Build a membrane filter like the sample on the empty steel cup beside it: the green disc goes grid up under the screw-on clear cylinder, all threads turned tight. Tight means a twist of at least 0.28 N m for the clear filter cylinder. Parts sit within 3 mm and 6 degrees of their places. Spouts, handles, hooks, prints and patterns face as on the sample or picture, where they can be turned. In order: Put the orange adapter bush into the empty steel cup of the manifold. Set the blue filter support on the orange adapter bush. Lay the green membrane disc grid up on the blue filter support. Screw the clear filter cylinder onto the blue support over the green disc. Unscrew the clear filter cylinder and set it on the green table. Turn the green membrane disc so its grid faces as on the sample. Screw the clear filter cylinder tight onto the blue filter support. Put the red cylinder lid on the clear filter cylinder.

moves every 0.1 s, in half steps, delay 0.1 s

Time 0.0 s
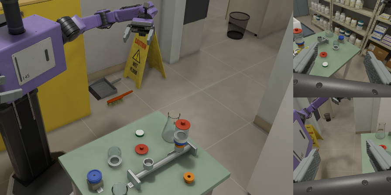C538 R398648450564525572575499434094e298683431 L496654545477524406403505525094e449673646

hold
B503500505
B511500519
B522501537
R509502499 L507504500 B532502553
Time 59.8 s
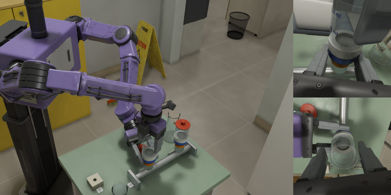C538 R511697434501600500561499421063e430621425 L512715432542531415410500455052e485653549

R503502497500630500500e501486516
R503502497500630500500
R503502497500630500500
R503504497502624499500
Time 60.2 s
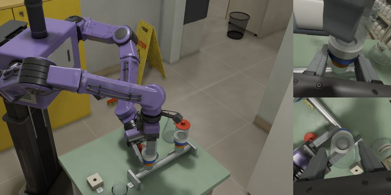C538 R511697434501600500478500402063e431619427 L512715432542531415410500455052e485653549

R501504497500588500500
R501502497500548500500
hold
R503502497500502500483
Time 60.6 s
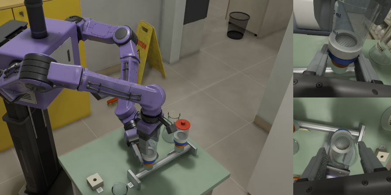C538 R511697434501600499442500418063e431618428 L512715432542531415410500455052e485653549

hold
hold
hold
hold
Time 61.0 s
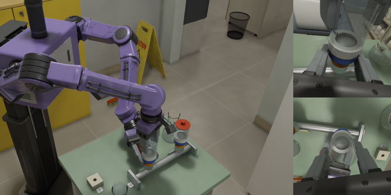C538 R511697434501600499443500418052e431618428 L512715432542531415411500455052e485653549

R504506499
R504508499500494500500
R504508499501458502500
R504508499501416502500e500508494
R504508499501384502500e499510490
R504508499500370500500e498510488
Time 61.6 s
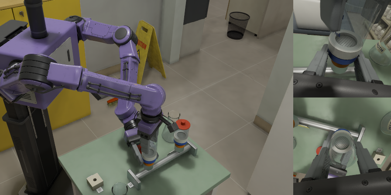C538 R511697434501600499468500405052e431619427 L512715432542531415411500455052e485653550

R504508499500368500500
R504508501500366500500
R504508501498366501500
R505508502498366501500 L504514499
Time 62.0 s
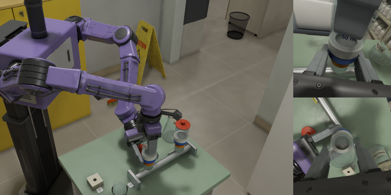C538 R511697434501600500543500410052e430621425 L512715432542531415411500455052e485653550

R505508502498366501500
R503508501498368501500 L501514497
R503508503500368500500e500506494 L504514499
R503508503498368501500
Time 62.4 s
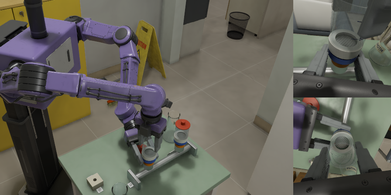C538 R511697433501600500597499476052e430623423 L512715432542530415411500455052e485654550

R503508503498366501500
R503508501498366501500 L501514497
R503508501500366500500
R501508502500374500500
